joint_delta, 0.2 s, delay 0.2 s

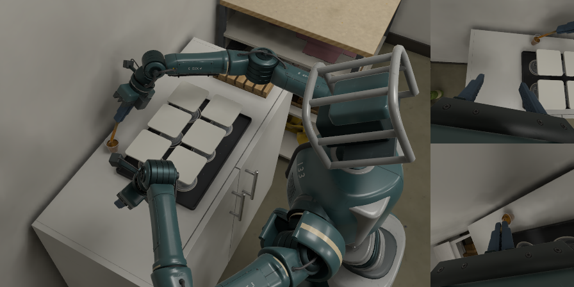R joints 93 4 -84 44 -85 62 54, 677 36 918, 36 44 -82, -18 -83 -52, 2. L joints 133 64 -114 119 -87 73 44, 469 261 991, 50 -9 -86, -17 -99 0, 76. Torso joints 263. Base. Camera 26 707 2002, 27 -54 -80, -88 -48 3

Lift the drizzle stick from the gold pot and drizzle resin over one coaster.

R573518511551513573552498 B500500500
